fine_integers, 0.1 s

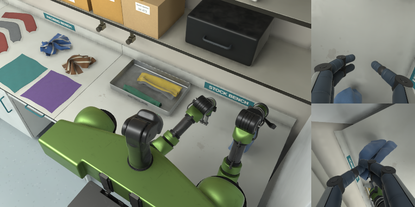R 631 -179 349, 44 1 -90, -88 19 -43, 0, tips 0 -4 145, 12 0 145, -12 4 147. L 691 65 122, 14 0 -99, 99 2 14, 34, tips 0 26 145, 12 -25 147, -12 -25 147. Base. Camera -272 -265 1437, 52 36 -77, 56 -83 -1
63115,-17925,34874,-17571,21204,-3948,0,0,-387,14453,1151,0,14497,-1152,402,14663,69083,6493,12241,21226,21737,1576,3405,0,2599,14548,1151,-2517,14665,-1151,-2516,14713,0,0,0

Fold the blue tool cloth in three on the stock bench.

62724,-17024,38430,-17129,20668,-4531,0,0,1529,13316,1151,-1316,13754,-1151,-1311,13764,69093,6472,12234,21226,21737,1578,3418,0,2606,14544,1151,-2528,14659,-1151,-2527,14707,6,2,0
